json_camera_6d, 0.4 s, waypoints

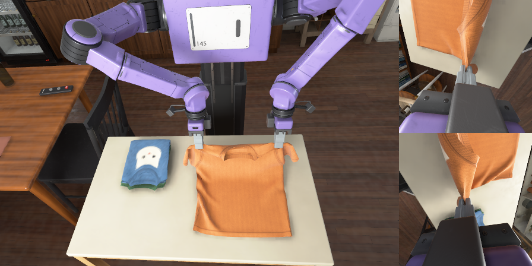R -1 41 941, 8 80 60, -8 60 -80, 4. L 272 35 912, 7 80 60, 8 -60 80, 4. Base. Camera 894, -9 -64 -76
{"right": {"position": [-0.001, 0.041, 0.941], "rotation": [0.994, -0.014, -0.111, -0.080, 0.601, -0.796], "gripper": 0.004}, "left": {"position": [0.272, 0.035, 0.912], "rotation": [-0.994, 0.014, 0.105, 0.075, -0.601, 0.796], "gripper": 0.004}, "base": [0.000, 0.000, 0.000]}

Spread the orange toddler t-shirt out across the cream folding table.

{"right": {"position": [-0.003, 0.061, 0.923], "rotation": [0.994, -0.014, -0.110, -0.080, 0.600, -0.796], "gripper": 0.001}, "left": {"position": [0.270, 0.057, 0.894], "rotation": [-0.994, 0.015, 0.104, 0.074, -0.600, 0.797], "gripper": 0.000}, "base": [-0.023, 0.000, -0.001]}
